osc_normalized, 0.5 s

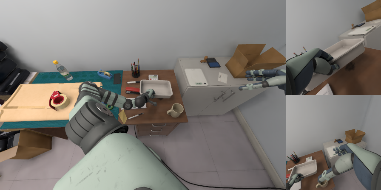R 501 -49 540, -5 75 -66, 100 -2 -9, 81, tips 13 -10 103, 18 89 104, 3 90 105, -11 90 102. L 471 270 128, 45 -25 -86, -80 -55 -26, 0, tips 13 -35 103, 17 -45 105, 3 -42 104, -11 -40 101. Camera 105 49 798, 39 37 -84, 68 -73 0

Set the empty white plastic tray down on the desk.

[0.001, -0.006, 0.000, 0.000, 0.000, 0.000, -1.00, 0.000, 0.000, 0.000, 0.000, 0.000, 0.000, 0.000, 0.000, 0.000, 0.000, 0.000, 0.000, 0.248, -0.307, -0.439, 0.095, -0.102, -0.016, 1.00, 0.000, 0.000, 0.000, 0.000, 0.000, 0.000, 0.000, 0.000, 0.000, 0.000, 0.000, 0.000]
